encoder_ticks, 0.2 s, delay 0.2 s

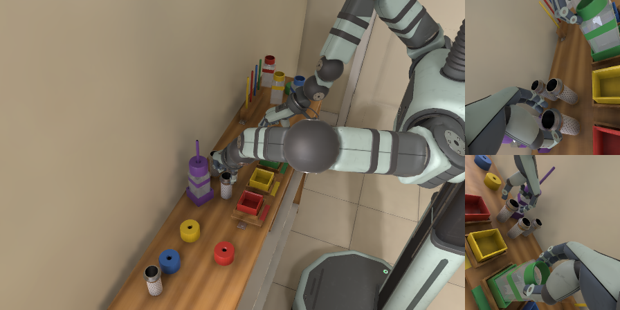R joints 138 -11 36 122 28 19 14, 445 -5 131, 2 -2 -100, 97 26 2, 34, tips 13 13 104, 20 59 104, 4 60 104, -8 36 47. L joints 119 39 35 106 16 3 -67, 524 171 96, 1 1 -100, -77 64 0, 43, tips 12 -12 105, 20 -67 106, 5 -67 105, -8 -34 56. Torso joints 788. Base. Camera 245 875 875, 26 -69 -68, -93 -37 2
3618,1925,2463,3433,2365,2270,2207,34,13,13,104,20,59,104,4,60,104,-8,36,47,3400,2497,2441,3257,2226,2083,1282,43,12,-12,105,20,-67,106,5,-67,105,-8,-34,56,788,0,0,2048

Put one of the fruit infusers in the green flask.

3626,1926,2466,3440,2366,2268,2210,36,13,13,104,20,61,104,4,60,103,-8,36,47,3403,2499,2441,3261,2228,2085,1282,31,12,-18,105,20,-59,106,5,-61,105,-8,-33,55,787,0,0,2048
